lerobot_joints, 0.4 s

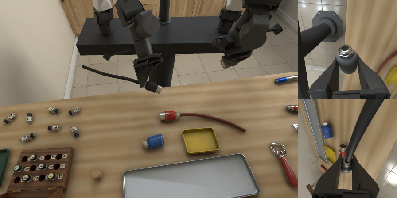R joints 35 10 129 -1 98 -66, 437 -115 885, 62 26 -74, -76 -3 -65, 23. L joints 17 18 94 71 83 -56, 362 224 927, -10 -10 -99, 95 29 -12, 39. Camera 833 -88 1344, -58 0 -82, 1 100 -1
{"right_j1.pos": 34.7, "right_j2.pos": 9.8, "right_j3.pos": 129.1, "right_j4.pos": -0.5, "right_j5.pos": 97.7, "right_j6.pos": -65.7, "right_grip.pos": 31, "left_j1.pos": 16.8, "left_j2.pos": 18.2, "left_j3.pos": 94.2, "left_j4.pos": 71.4, "left_j5.pos": 82.9, "left_j6.pos": -56.0, "left_grip.pos": 52}

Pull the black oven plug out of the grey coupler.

{"right_j1.pos": 33.5, "right_j2.pos": 10.0, "right_j3.pos": 130.3, "right_j4.pos": 4.3, "right_j5.pos": 104.1, "right_j6.pos": -65.7, "right_grip.pos": 17, "left_j1.pos": 16.0, "left_j2.pos": 18.1, "left_j3.pos": 95.1, "left_j4.pos": 77.3, "left_j5.pos": 88.8, "left_j6.pos": -56.0, "left_grip.pos": 39}
